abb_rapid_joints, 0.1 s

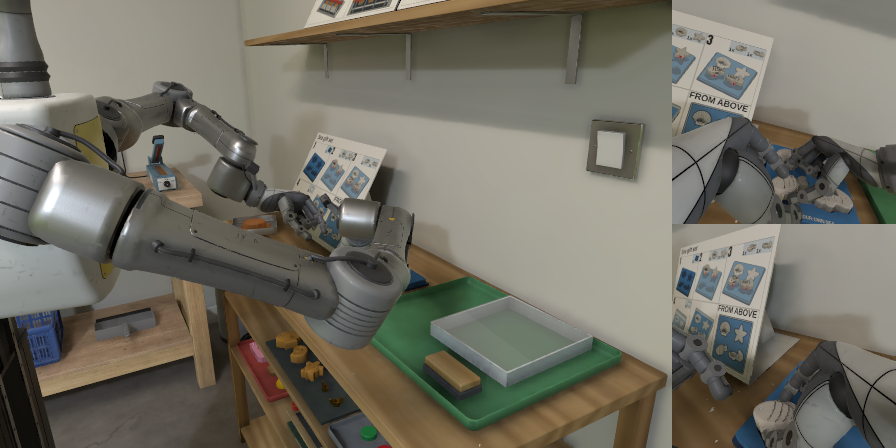R joints 60 19 -61 76 -112 39 -135, 586 215 46, -29 56 -77, 89 46 0, 22, tips 14 23 134, 16 75 135, 7 48 68, -11 47 60. L joints 58 86 -73 141 -164 52 -32, 516 225 115, 37 -65 -66, -86 -50 0, 19, tips 15 -26 134, 17 -75 135, 7 -47 79, -11 -44 71. Torso joints 731. Base. Camera 252 -810 480, 28 91 -31, 95 -30 -4
T_ROB_R: MoveAbsJ [60.3,18.8,-60.6,75.9,-112.4,39.5,-135.2], vmax, fine, tool0;
T_ROB_R: g_MoveTo 22.0;
T_ROB_R: Set_thumb [14.1,23.3,133.7];
T_ROB_R: Set_index [16.2,74.6,135.3];
T_ROB_R: Set_middle [6.7,48.3,67.7];
T_ROB_R: Set_ring [-10.8,47.0,60.1];
T_ROB_L: MoveAbsJ [57.5,86.1,-73.5,141.3,-164.0,52.3,-32.0], vmax, fine, tool0;
T_ROB_L: g_MoveTo 19.2;
T_ROB_L: Set_thumb [14.5,-26.0,134.3];
T_ROB_L: Set_index [16.7,-75.4,135.5];
T_ROB_L: Set_middle [7.2,-47.3,79.5];
T_ROB_L: Set_ring [-10.9,-43.5,71.2];
Set_torso [731.4];
Set_base [0.0,0.0,0.0];

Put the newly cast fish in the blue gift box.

T_ROB_R: MoveAbsJ [60.0,18.6,-60.9,75.5,-112.8,38.9,-135.6], vmax, fine, tool0;
T_ROB_R: g_MoveTo 6.5;
T_ROB_R: Set_thumb [15.0,34.7,131.8];
T_ROB_R: Set_index [17.7,64.4,132.9];
T_ROB_R: Set_middle [6.7,47.8,68.0];
T_ROB_R: Set_ring [-10.8,47.1,60.1];
T_ROB_L: g_MoveTo 19.0;
T_ROB_L: Set_thumb [14.8,-26.6,133.8];
T_ROB_L: Set_index [16.7,-75.1,135.5];
T_ROB_L: Set_middle [7.2,-46.8,79.1];
T_ROB_L: Set_ring [-10.9,-43.5,71.3];
Set_base [0.1,-0.2,0.0];
